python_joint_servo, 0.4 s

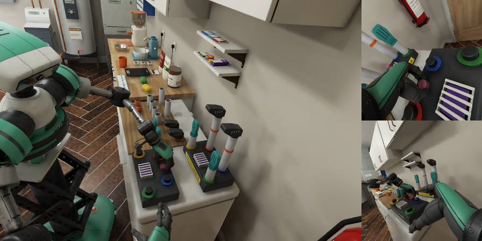R joints 47 42 -19 50 128 -95 -38, 515 -286 179, -35 82 -45, 71 55 45, 96, tips 15 -12 123, 21 106 124, 4 106 125, -13 107 122, -28 104 102. L joints 65 31 -70 98 41 -68 44, 544 27 79, 0 0 -100, -94 34 -1, 21, tips 15 -28 124, 24 -63 125, 7 -65 125, -10 -43 56, -22 -42 51. Torso joints 296. Base. Camera 551 -627 857, 6 80 -60, 99 2 12
right.servo_j([0.823, 0.727, -0.334, 0.878, 2.237, -1.664, -0.663])
right.gripper.move(0.096)
right.move_thumb(0.015, -0.012, 0.123)
right.move_index(0.021, 0.106, 0.124)
right.move_middle(0.004, 0.106, 0.125)
right.move_ring(-0.013, 0.107, 0.122)
right.move_little(-0.028, 0.104, 0.102)
left.servo_j([1.142, 0.548, -1.229, 1.705, 0.719, -1.193, 0.773])
left.gripper.move(0.021)
left.move_thumb(0.015, -0.028, 0.124)
left.move_index(0.024, -0.063, 0.125)
left.move_middle(0.007, -0.065, 0.125)
left.move_ring(-0.010, -0.043, 0.056)
left.move_little(-0.022, -0.042, 0.051)
torso.move(0.296)
base.move(0.000, 0.000, 0.000)

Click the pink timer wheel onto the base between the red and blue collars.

right.servo_j([0.835, 0.721, -0.339, 0.861, 2.233, -1.668, -0.667])
left.servo_j([1.124, 0.538, -1.243, 1.677, 0.701, -1.171, 0.769])
left.gripper.move(0.006)
left.move_thumb(0.018, -0.054, 0.115)
left.move_index(0.021, -0.051, 0.121)
left.move_middle(0.006, -0.051, 0.120)
left.move_ring(-0.010, -0.044, 0.056)
left.move_little(-0.021, -0.042, 0.050)
